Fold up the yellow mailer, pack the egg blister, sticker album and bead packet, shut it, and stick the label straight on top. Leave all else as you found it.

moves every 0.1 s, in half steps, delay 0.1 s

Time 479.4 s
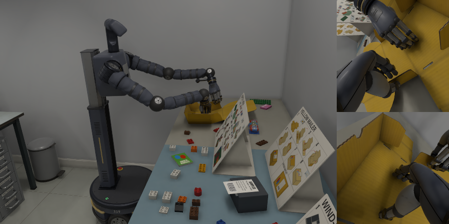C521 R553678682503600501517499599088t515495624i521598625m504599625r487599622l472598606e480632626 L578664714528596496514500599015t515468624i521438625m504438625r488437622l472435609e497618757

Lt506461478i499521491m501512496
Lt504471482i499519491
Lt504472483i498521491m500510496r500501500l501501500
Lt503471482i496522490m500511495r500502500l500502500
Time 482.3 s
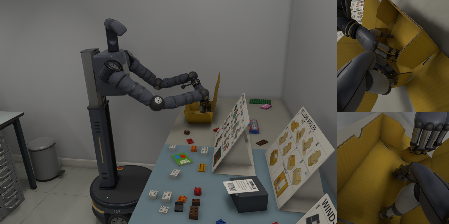C521 R553678682503600501517499599088t515495625i521598625m504599625r487599622l472598606e480632626 L558666716552585493514500599000t515457622i520445625m503445623r488446621l472447609e475643779

hold
hold
L504518502500500500500
R498558497t501507501i500504500m497516499r500503500l500504498 L500520500498498497500r500504499
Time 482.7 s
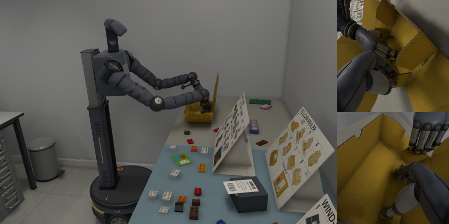C521 R553678682503600501517498599088t515495625i521598625m504598625r487599622l472598606e480632626 L558666717552585493514499599000t515457622i520445625m503445623r488446621l472447609e474644779

R496528498m497517499 L501520502499498498500
R492494495t501508501i500501500m497516499r500501500l500502499 L506516501
R488454489499506503500t503505501
R483416476499514498500t502501500i500495500m501497500r500496500l500497502
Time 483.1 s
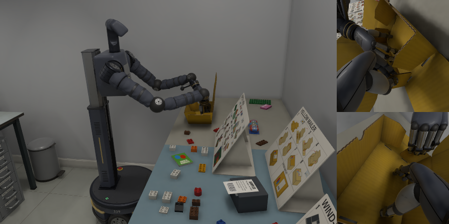C521 R551677682500600500518500598091t515501626i521601625m501613625r487601622l472601604e480633624 L558667716555583492514500599000t515456622i520445625m503445623r487446621l472447609e472645780

R476410461500520496500t500496499m503489501
R473422453501524494500t499498499i500494500m503484501r500495500l500497502e475494429
R471428450501526494500t499499499m502485500r500496500
R472430451501526494500t499502499i500496500m500489499r500495500l500497501
